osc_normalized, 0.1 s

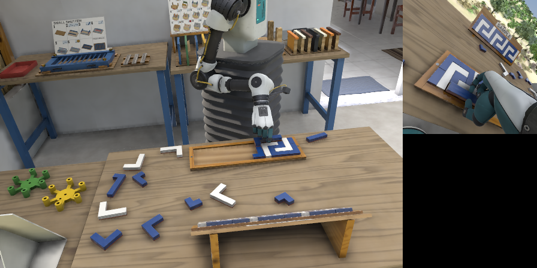R 262 -327 850, -2 1 -100, 57 -82 -2, 8, tips 17 30 107, 20 62 109, 6 45 63, -10 43 56, -22 42 51. Base. Camera 707 -1300 1536, -53 67 -52, 81 58 -8

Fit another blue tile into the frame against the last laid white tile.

[0.005, -0.007, -0.013, 0.000, 0.000, 0.000, 1.00, 0.000, 0.000, 0.000, 0.000, 0.000, 0.000, 0.000, 0.000, 0.000, 0.000, 0.000, 0.000, 0.000, 0.000, 0.000, 0.000, 0.000, 0.000]
